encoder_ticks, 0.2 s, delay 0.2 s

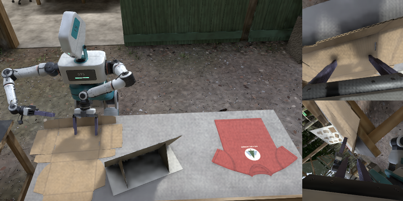R joints 53 87 -74 110 -10 58 32, 374 -196 874, 9 98 -18, -74 -5 -67, 35. L joints 109 24 -109 113 -110 71 -90, 502 50 819, 51 -4 -86, 9 100 0, 128. Torso joints 211. Base. Camera 1574 483 2045, -75 1 -66, 3 100 -2
2656,3033,1209,3300,1930,2711,2414,35,3288,2316,807,3338,796,2851,1029,128,211,0,0,2048

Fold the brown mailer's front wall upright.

2649,2980,1205,3223,1929,2751,2442,26,3282,2317,803,3336,796,2846,1024,128,210,0,0,2048
